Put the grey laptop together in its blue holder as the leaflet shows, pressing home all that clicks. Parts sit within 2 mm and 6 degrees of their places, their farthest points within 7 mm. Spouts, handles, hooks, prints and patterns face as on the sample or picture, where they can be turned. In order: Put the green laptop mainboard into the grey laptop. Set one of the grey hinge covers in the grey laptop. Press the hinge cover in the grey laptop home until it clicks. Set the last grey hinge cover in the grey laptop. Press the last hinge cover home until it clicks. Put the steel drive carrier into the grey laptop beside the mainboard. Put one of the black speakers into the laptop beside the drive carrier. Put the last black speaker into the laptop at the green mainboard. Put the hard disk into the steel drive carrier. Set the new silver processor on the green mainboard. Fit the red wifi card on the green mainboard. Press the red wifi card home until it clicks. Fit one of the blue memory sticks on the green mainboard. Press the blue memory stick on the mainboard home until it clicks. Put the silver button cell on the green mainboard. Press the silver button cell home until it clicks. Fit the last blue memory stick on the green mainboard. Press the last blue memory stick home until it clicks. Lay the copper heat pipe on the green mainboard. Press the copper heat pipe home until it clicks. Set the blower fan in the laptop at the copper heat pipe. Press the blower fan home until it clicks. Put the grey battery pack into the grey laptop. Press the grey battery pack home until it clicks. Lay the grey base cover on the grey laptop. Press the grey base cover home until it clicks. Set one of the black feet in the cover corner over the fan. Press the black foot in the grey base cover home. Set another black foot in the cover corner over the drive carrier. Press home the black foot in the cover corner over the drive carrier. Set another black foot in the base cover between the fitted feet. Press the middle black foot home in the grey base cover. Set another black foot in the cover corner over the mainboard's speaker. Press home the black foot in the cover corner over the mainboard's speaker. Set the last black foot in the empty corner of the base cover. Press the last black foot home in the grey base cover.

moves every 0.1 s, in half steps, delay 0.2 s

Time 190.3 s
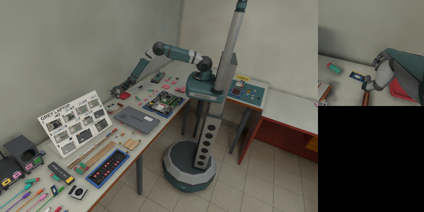C536 R412720575466587464427500569023t516520607i517574608m507544574e505604567

hold
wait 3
R500498502
hold
R500500502500500500500
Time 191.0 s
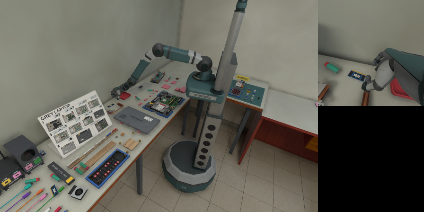C536 R412722576466587464428500569023t516520607i517574608m507544574e505607568

hold
hold
R489516487500498500500
R477536472500494500500
R468550463500494500500
